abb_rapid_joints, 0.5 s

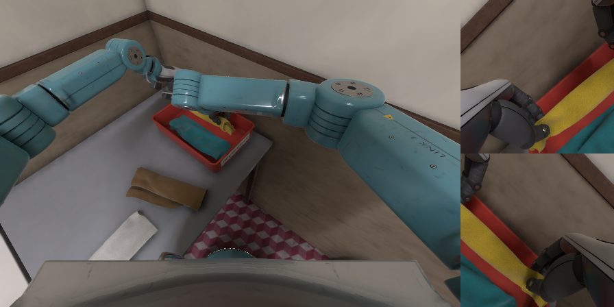R joints 84 -6 -91 71 41 -101 112, 546 33 127, 4 0 -100, 81 -59 3, 1, tips 15 41 123, 22 57 124, 4 57 124. L joints 78 30 -71 62 81 -52 -12, 659 172 127, 1 -4 -100, -78 63 -3, 2, tips 17 -40 123, 21 -57 125, 4 -58 124. Torso joints 294. Base. Head 0 57. Camera 143 0 555, 54 0 -84, 0 -100 0
T_ROB_R: MoveAbsJ [84.4,-5.7,-90.8,71.4,40.9,-100.5,111.9], vmax, fine, tool0;
T_ROB_R: g_MoveTo 1.1;
T_ROB_R: Set_thumb [15.0,41.1,122.7];
T_ROB_R: Set_index [21.6,56.9,124.1];
T_ROB_R: Set_middle [4.2,57.4,123.8];
T_ROB_L: MoveAbsJ [78.5,30.3,-71.5,62.2,80.5,-51.7,-12.2], vmax, fine, tool0;
T_ROB_L: g_MoveTo 1.8;
T_ROB_L: Set_thumb [17.2,-40.2,122.8];
T_ROB_L: Set_index [21.3,-56.5,124.6];
T_ROB_L: Set_middle [3.8,-57.5,124.1];
Set_torso [293.7];
Set_base [0.0,0.0,0.0];
Set_head [0.0,57.3];

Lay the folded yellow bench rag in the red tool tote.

T_ROB_R: MoveAbsJ [80.1,-6.6,-93.1,67.4,37.4,-96.5,113.1], vmax, fine, tool0;
T_ROB_R: g_MoveTo 0.0;
T_ROB_R: Set_thumb [17.2,50.8,118.7];
T_ROB_R: Set_index [20.3,49.9,121.3];
T_ROB_R: Set_middle [4.3,54.9,122.7];
T_ROB_L: MoveAbsJ [74.5,27.9,-70.9,57.5,80.4,-47.5,-16.8], vmax, fine, tool0;
T_ROB_L: g_MoveTo 0.0;
T_ROB_L: Set_thumb [16.2,-50.5,118.9];
T_ROB_L: Set_index [20.7,-48.6,121.5];
T_ROB_L: Set_middle [4.2,-55.1,123.0];
Set_base [-0.1,0.0,0.0];
